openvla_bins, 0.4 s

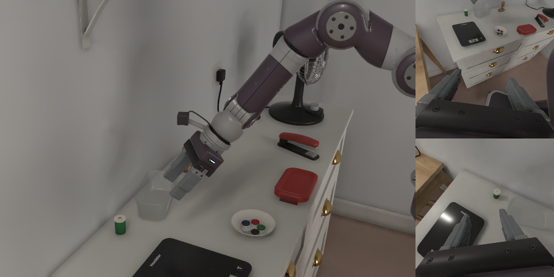R -75 102 1070, -66 72 21, -26 -49 83, 60. L 308 231 692, -46 26 85, 84 -18 51, 94. Camera 733, 4 -89 -45

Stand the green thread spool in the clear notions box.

80 151 150 122 166 126 163 128 128 128 128 128 128 255
